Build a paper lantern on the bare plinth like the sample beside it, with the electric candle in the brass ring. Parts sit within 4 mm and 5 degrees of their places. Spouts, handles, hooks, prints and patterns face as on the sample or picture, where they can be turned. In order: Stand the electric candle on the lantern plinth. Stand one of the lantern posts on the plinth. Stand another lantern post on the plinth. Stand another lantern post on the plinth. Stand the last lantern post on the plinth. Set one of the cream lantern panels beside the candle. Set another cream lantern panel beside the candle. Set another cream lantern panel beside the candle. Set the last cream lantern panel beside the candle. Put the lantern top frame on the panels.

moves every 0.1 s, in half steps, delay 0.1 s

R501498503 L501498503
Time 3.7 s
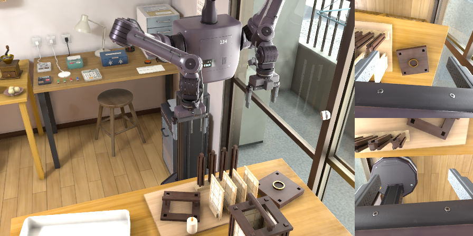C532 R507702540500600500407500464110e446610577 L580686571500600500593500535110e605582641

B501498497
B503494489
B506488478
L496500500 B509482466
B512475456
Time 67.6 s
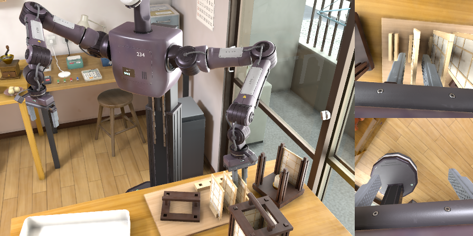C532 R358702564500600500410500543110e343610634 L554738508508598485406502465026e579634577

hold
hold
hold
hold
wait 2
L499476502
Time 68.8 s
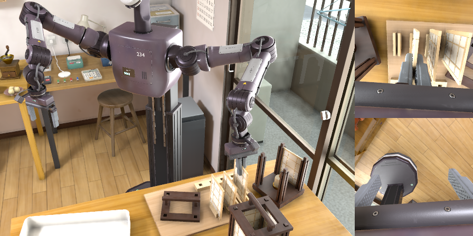C532 R358702564500600500410500543110e343610634 L554720508506599484404502473004e579629583

L511422504504534500500e491460516
L518430505504534500500e485444519
L526434507502536501500e481444522
L531440510502536501500e485458524
L540446511501534503500
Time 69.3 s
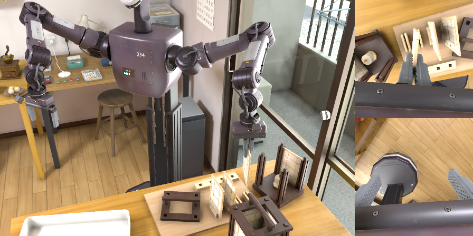C532 R358702564500600500410500543110e343610633 L560701509501599486400502507004e576616590

L548454513502534501500
L557460513502534501500
L564464513500536500500
L571470516499536502500
L576474519499534502500
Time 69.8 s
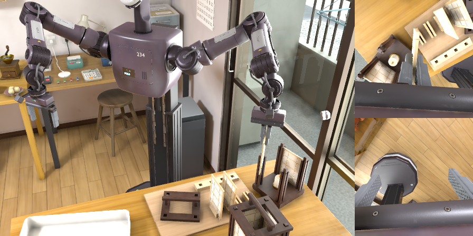C532 R358702564500600500410500543110e343610633 L577690512495599488408500539004e572609595

L579478519499534502500
L578482516500536500500
L576486515498536499500
L571490516497536501500
L565498515497534501500
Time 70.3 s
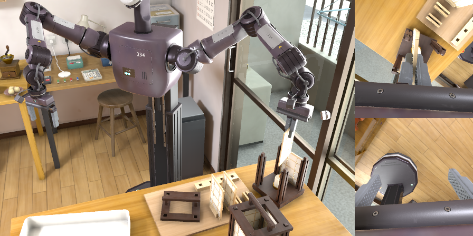C532 R358702563500600500410500543110e343610633 L598686516489599489426500567004e569604590

L556506515497534501500
L537516511497528501500
L517522507499520502500
L504516505
hold
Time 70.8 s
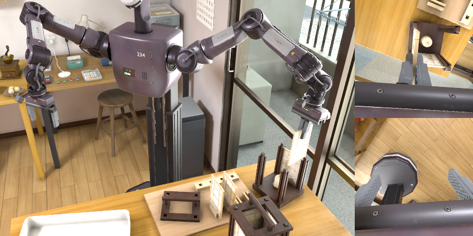C532 R358702564500600500410500543110e343610634 L607690517486599491443499582004e568605585

L498498503498500499500
hold
hold
L499498502500500500507
L497502501
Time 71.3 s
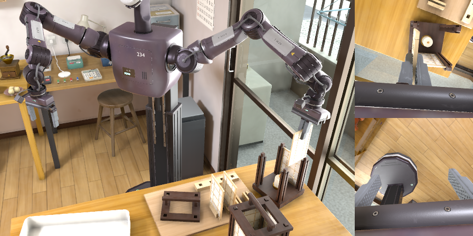C532 R358702564500600500410500543110e343610634 L607690517486599490443500582004e569606585

L496504503
L498506503
L498508503
L498510503
L498510503
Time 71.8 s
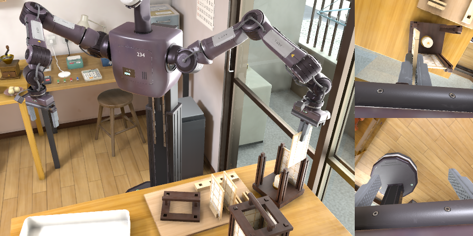C532 R358702564500600500410500543110e343610634 L607693517486599490443500582004e569607585

L498510503
L498510503
L501508503
L501508503
L498508503
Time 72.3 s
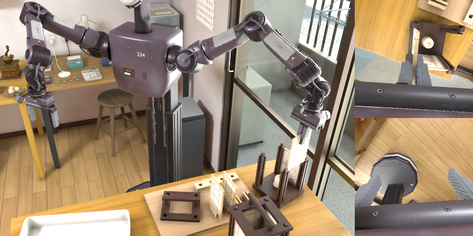C532 R358702564500600500410500543110e343610634 L607696517486599490443500582004e570608585

hold
hold
hold
L501518503500502500509
L501538503e515524494
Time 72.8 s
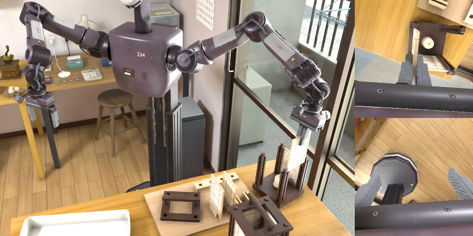C532 R358702564500600500410500543110e343610634 L607698517486599490443500582004e571609585

L498550503500500500500e517530498
L500552504e515528497
L500554504
L498554503500500500509
L498554503
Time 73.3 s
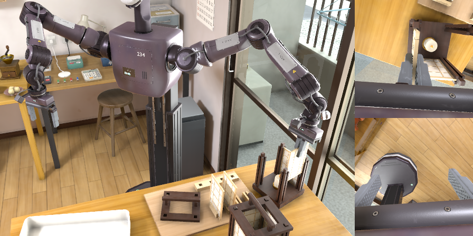C532 R358702564500600500410500543110e343610633 L607713517486599491443500582004e575617584

L500554504498500499509
L499554502
L499552502
L498544503
L500534504
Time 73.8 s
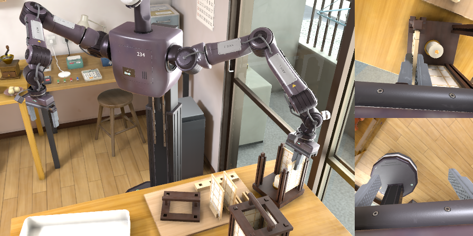C532 R358702564500600500410500543110e343610633 L607728517486598490443500582004e577623582

L500528504
L498524503
hold
L499502502
L501500503500500500509
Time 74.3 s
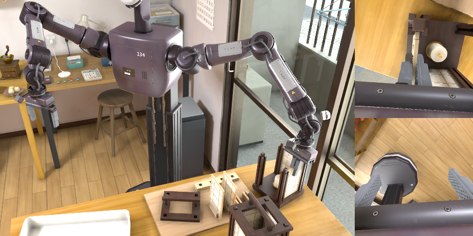C532 R358702564500600500410500543110e343610634 L607733518486598490443500582005e578626581

hold
hold
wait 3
L498500503500500500521
hold
hold
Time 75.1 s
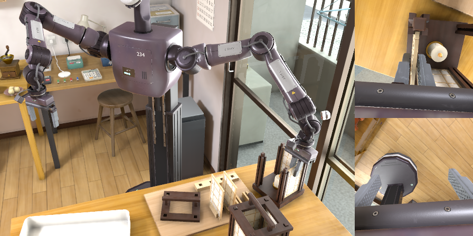C532 R358702564500600500410500543110e343610633 L607734518486599490443500582025e578626580

hold
L500482504
L501460503
L496438503500494500500e497480514
L488426500503484499500
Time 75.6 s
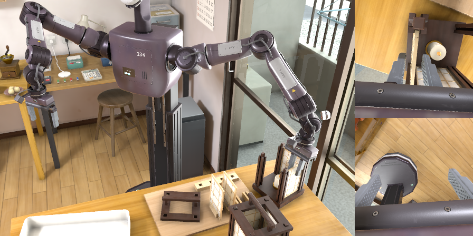C532 R358702564500600500410500543110e343610634 L607728518486599490443500582026e577623583

L474428497503474499500
L454446493503466499500
L438462488502464501500
L427472487500464500500
L421478486500462500500
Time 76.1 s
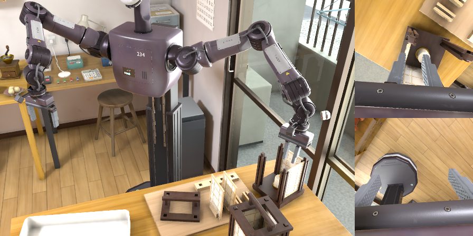C532 R358702564500600500410500543110e343610633 L596713515489599489422499563026e576618591

L416482486502462501500
L413486484502464501500
L411488483500464500500e507522495
L411490483500462500500
L413490484499462502500
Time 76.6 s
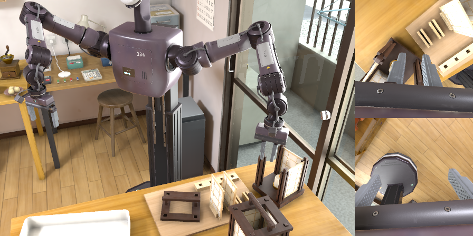C532 R358702564500600500410500543110e343610633 L572709510494599486405499532026e578621592

L418496487499462502500
L424504488499462502500
L432512487499462502500
L441520488499464502500
L452534492498464503500
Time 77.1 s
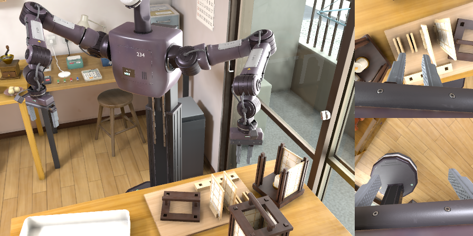C532 R358702564500600500410500543110e343610633 L551711506499599484400498496026e579628583

L462546495496462503500
L475552500497466501500
L490550501499474502500
L498536503499484502500
L501514503
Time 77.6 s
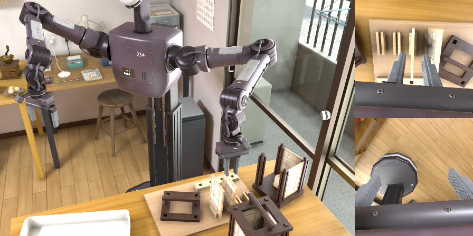C532 R358702564500600500410500543110e343610634 L544724504502599483406496467026e578632577

hold
hold
L499514502
L497532501498500499500
L499544502
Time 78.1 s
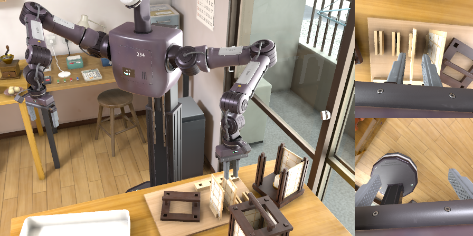C532 R358702564500600500410500543110e343610634 L544727504502598482406496466026e578633576

L499546502
L501538503
L498524503
L498510503
hold
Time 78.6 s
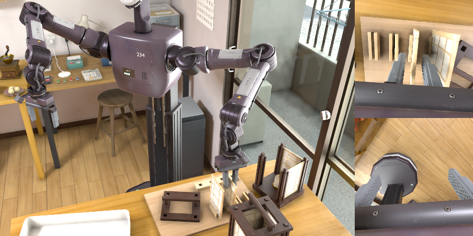C532 R358702564500600500410500543110e343610634 L544737504502598482406496466026e578635573

hold
L501498503500498500474
hold
hold
hold
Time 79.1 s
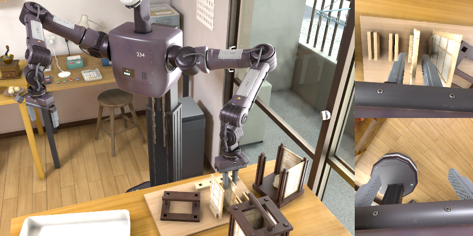C532 R358702564500600500410500543110e343610634 L544738504502598482406496465015e578635573

hold
hold
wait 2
L499476502
L499450502500502500500
L499430502500504500500
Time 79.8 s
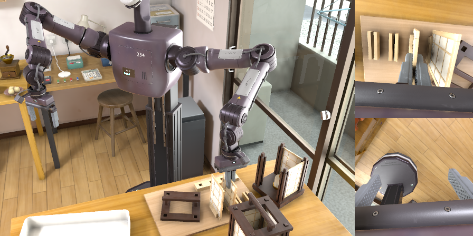C532 R358702563500600500410500543110e343610634 L544734504502598482406496465004e578634575

L497418505500510500500e504492521
L503412506501520498500
L509412509503530499500e501476523
L515416515503534499500e494456527
L520422522503534499500e488440534
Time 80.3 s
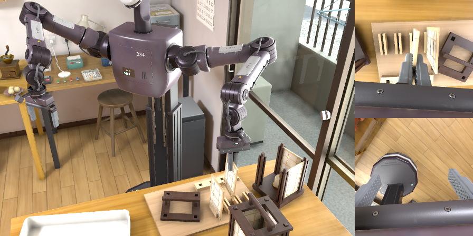C532 R358702564500600500410500543110e343610633 L546712505500598483402496483004e578626583

L526430528501534498500e479430541
L532434529501536498500e479438546
L540442536501536498500
L547448542501536498500
L554454546500536500500
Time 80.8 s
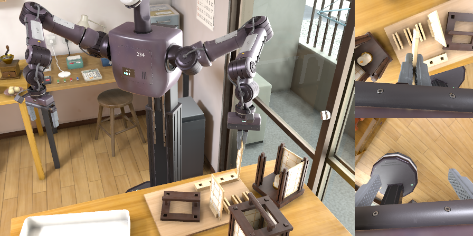C532 R358702564500600500410500543110e343610634 L555694513496599485401498516004e573611598

L561460550500534500500e487482552
L566466555500534500500e487486548
L568472558501536498500e482482545
L568476558501536498500
L563482556498534499500
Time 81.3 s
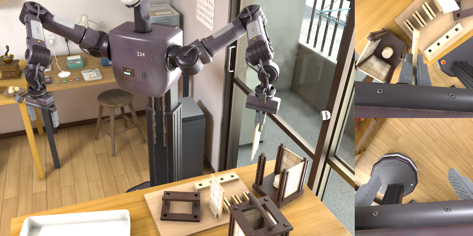C532 R358702564500600500410500543110e343610633 L573684527491599487412499548004e569606612

L560488552498536499500
L555496549498536499500e490492513
L547510542499534502500e501504507
L541522534497534501500e504506500
L527530522498528499500e506508497
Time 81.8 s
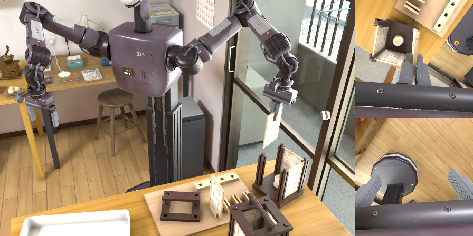C532 R358702564500600500410500543110e343610633 L588684540486598489433499574004e566604616

L511532513498520499500
L501520507500510500500
hold
hold
L499498502
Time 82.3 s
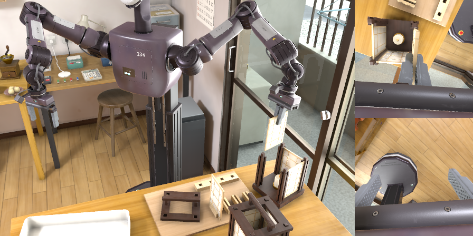C532 R358702564500600500410500543110e343610633 L591690542485598490443500582004e567606616

L499500502498500499507
L499504502498502499500
L498506503
L496508503
L499510502
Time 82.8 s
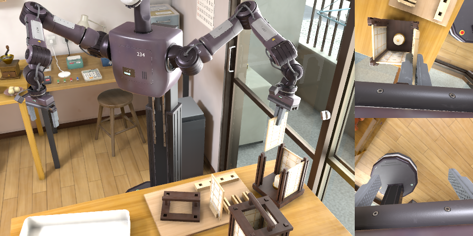C532 R358702564500600500410500543110e343610633 L590691541486598490443500582004e568606616

L499510502
L498510503
L498508503
L499508502
L501510503
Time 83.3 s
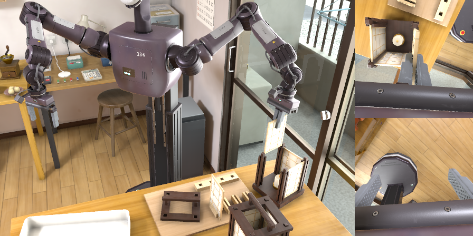C532 R358702564500600500410500543110e343610633 L590694541486598490443500582004e569608616

L500510504
L498508503
hold
hold
hold
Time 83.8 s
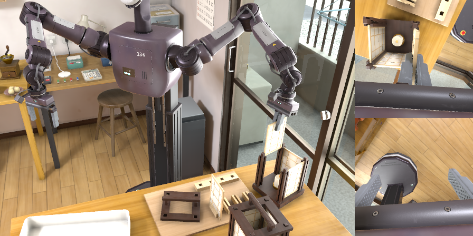C532 R358702564500600500410500543110e343610633 L590697541486598490443500582004e569608616

L499518502500500500509
L501538503
L500548504
L501552503
L499554502
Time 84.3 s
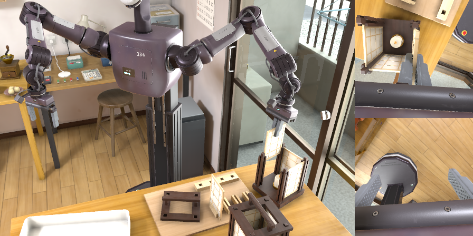C532 R358702564500600500410500543110e343610633 L590707541485598490443500582004e572612614

L499554502498500499509
L498554503e516528493
L498554503e516528493
L499554502500498500509e515526485
L501552503
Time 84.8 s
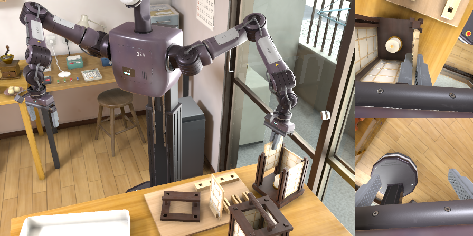C532 R358702564500600500410500543110e343610633 L590723541485598489443500582004e576619612

L498544503
L498534503
L500528504
L501524503
L499514502
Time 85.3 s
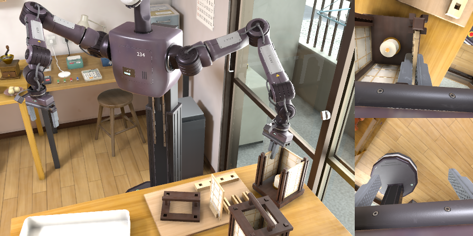C532 R358702564500600500410500543110e343610633 L590733541486598489443500582004e578623608

hold
L498500503500500500509
hold
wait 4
L499500502500500500521
hold
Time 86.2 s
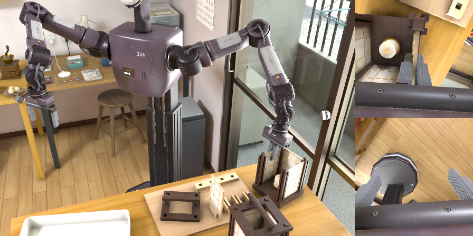C532 R358702564500600500410500543110e343610633 L590733541485598489443500582012e578623608

hold
hold
L500484504
L500464504
L498442503500498500500e489482519
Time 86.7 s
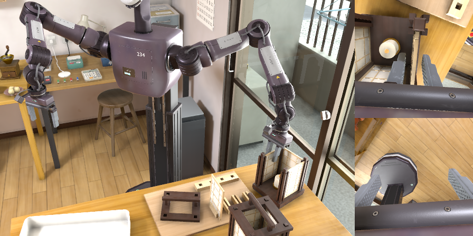C532 R358702564500600500410500543110e343610633 L591731541486598489443500582026e577621609

L497420501500492500500e486478524
L490420497501484498500e486478522
L477436487503474499500
L465456476503466499500
L454472468502464501500
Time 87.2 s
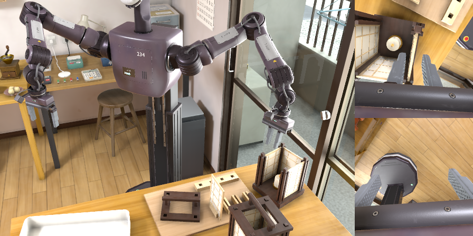C532 R358702564500600500410500543110e343610633 L587713539488599488430500572026e574617614

L443482462502466501500
L438490459502466501500
L435494457502466501500
L431498455500466500500e518528460
L429500451500466500500
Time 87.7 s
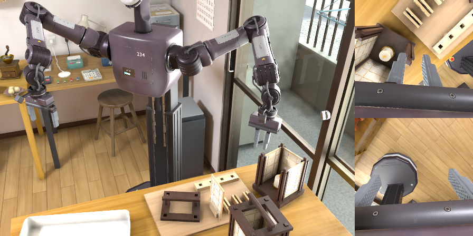C532 R358702564500600500410500543110e343610633 L571710527492599487411499545026e578622608

L429502451500464500500
L429504451500464500500
L428504453500466500500e504514427
L429506454499466502500e497506423
L433508456499464502500e494508424
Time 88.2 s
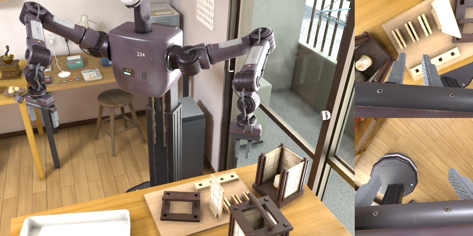C532 R358702564500600500410500543110e343610633 L551711513497599485401499514026e579626589

L436512458497464501500e490512423
L442520461497464501500e487522424
L450526466497466501500e489538430
L458536472497466501500
L471540482497470501500
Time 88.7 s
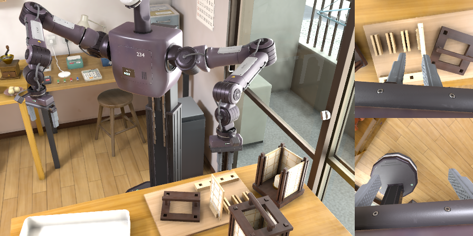C532 R358702564500600500410500543110e343610634 L535717502501599483402498480026e577634570

L486540492497478501500
L496528500497486501500
L498510503499494502500
hold
hold
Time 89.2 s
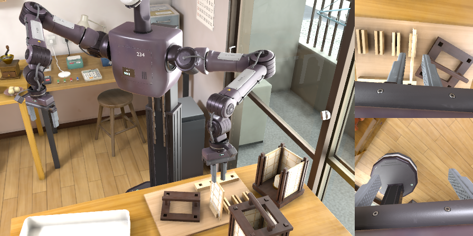C532 R358702564500600500410500543110e343610634 L532725500503598483406496466026e576638567

hold
L499516502
L499536502499500497500
L500546504
L501546503
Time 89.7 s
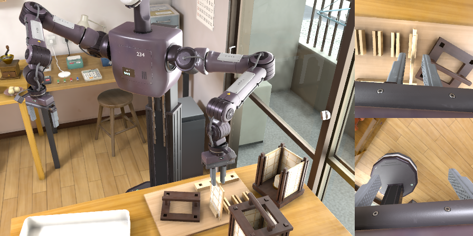C532 R358702564500600500410500543110e343610634 L532731500504598483406498466026e575641565

L499538502
L499526502
L500512504
hold
hold
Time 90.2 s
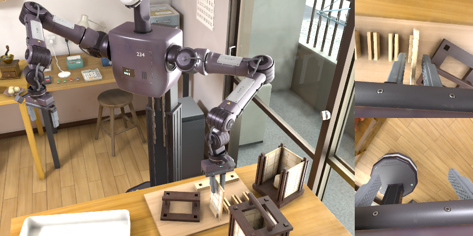C532 R358702564500600500410500543110e343610634 L532738500504598482406498466026e575643564

L499498502500500500474
hold
hold
hold
hold
hold
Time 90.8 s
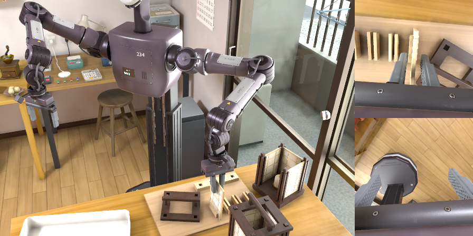C532 R358702564500600500410500543110e343610634 L532738500504598483406498466007e575643564

hold
hold
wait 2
L501476503
L501452503
L502432505
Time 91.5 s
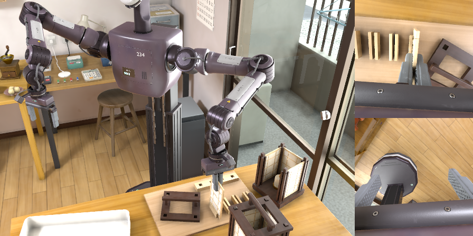C532 R358702563500600500410500543110e343610634 L532733500504598483406497466004e575641565

L505420507500498500500
L524416514500494500500
L547420522501492498500e503436540
L565426527501490498500e494412552
L572434531502490501500e491418561
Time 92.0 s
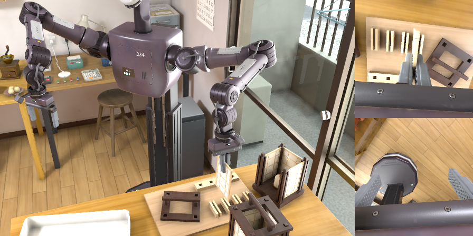C532 R358702564500600500410500543110e343610634 L542712503506598483408498460004e576625576

L576440533500490500500
L578444532501492498500
L582448534501492498500
L584452535501490498500
L584454535501490498500
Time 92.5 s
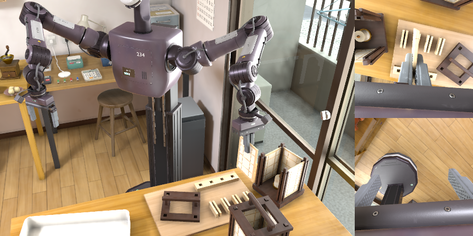C532 R358702564500600500410500543110e343610634 L564697512507598484412499452004e574612594

L584454535500492500500
L585460536500490500500
L584468535501488498500
L564490529501490498500
L540510518499494497500
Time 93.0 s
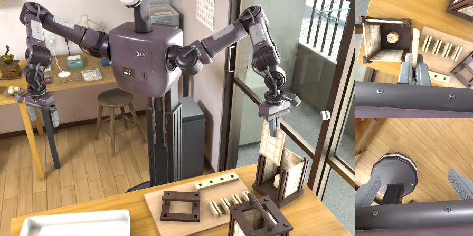C532 R358702564500600500410500543110e343610633 L586689520509599485417499444004e571607604

L519510511499496497500
L504502505
hold
hold
hold
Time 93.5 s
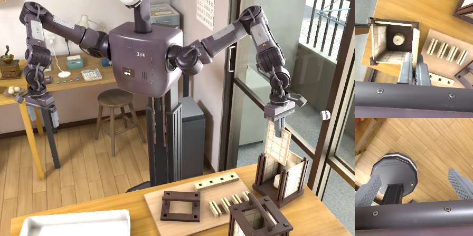C532 R358702564500600500410500543110e343610633 L588690521510598485418500443004e571608604

hold
L501500503500500500507
L499506502
L498508503
L498510503
L500510504499500502500
